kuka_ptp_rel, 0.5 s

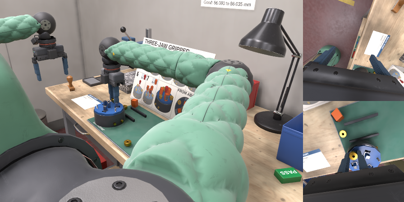R joints 87 -9 -88 77 -94 91 102, 676 383 84, 0 -1 -100, -28 -96 1, 24. L joints 76 92 -69 116 93 -96 -77, 564 628 169, 1 0 -100, 98 -19 1, 105. Torso joints 666. Camera 11 -320 508, 72 55 -41, 61 -80 0

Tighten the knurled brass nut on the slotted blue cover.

R: PTP_REL {A1 -1.14, A2 0.00, A3 1.02, A4 -0.03, A5 -1.16, A6 0.83, A7 45.70}
R: GRIP(38.8)
L: PTP_REL {A1 -0.14, A2 0.04, A3 -0.15, A4 0.05, A5 -0.11, A6 0.27, A7 -0.01}
SET_torso({t1 2.5})
